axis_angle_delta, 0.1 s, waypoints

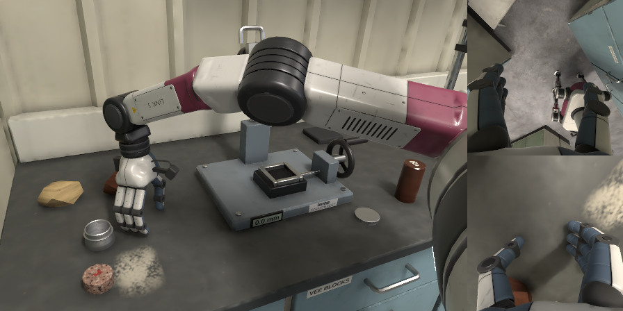R 716 -194 20, -12 3 -99, 0 100 4, 71, tips 0 -45 145, 23 44 147, 0 44 146, -23 45 148. L 547 368 83, -1 0 -100, 0 -100 0, 126, tips 0 76 145, 23 -74 147, 0 -74 147, -23 -74 147. Camera 323 326 503, 31 -83 -47, -93 -37 3

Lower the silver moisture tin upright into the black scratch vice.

right position: 0.1 0.6 2.9; rotation: -0.63 0.77 0.11 1.2; gripper: 7.2; thumb: 0.0 -0.1 0.0; index: 0.0 0.0 0.0; middle: 0.0 -0.1 0.0; ring: 0.0 -0.2 0.1
left position: 0.1 0.0 -0.1; rotation: -0.02 -1.00 -0.07 0.6
